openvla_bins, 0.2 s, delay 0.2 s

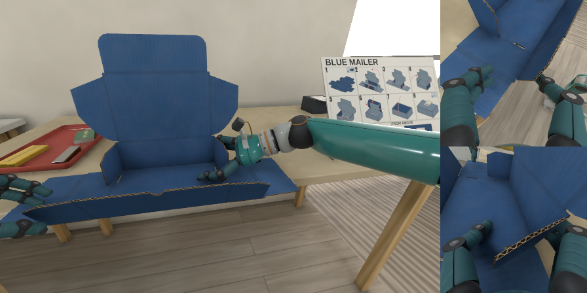R -38 40 456, -91 30 29, 4 -64 77, 76, tips 0 -45 145, 12 50 146, -12 45 147. L -305 106 298, 54 43 72, 64 34 -69, 70, tips 0 44 146, 12 -43 147, -12 -43 147. Base. Head -11 26. Camera 1061, 0 -90 -44

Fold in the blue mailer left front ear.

128 128 128 128 128 128 156 128 128 128 128 128 128 128 128 128 133 110 143 128 128 128 142 128 128 128 128 128 128 128 128 128 128 128 128 128 128
